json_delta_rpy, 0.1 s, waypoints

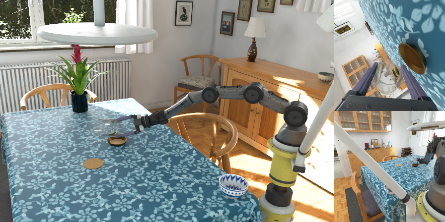R 802 -22 76, 90 35 -26, -40 45 -80, 67. Camera 222 1275 722, 23 -91 -36, -96 -26 5

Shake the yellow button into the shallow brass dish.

{"arm": {"position": {"x": 7.3, "y": 26.8, "z": -6.6}, "rotation": {"roll": 0.1, "pitch": -0.1, "yaw": -0.1}, "grip": 0.71}}
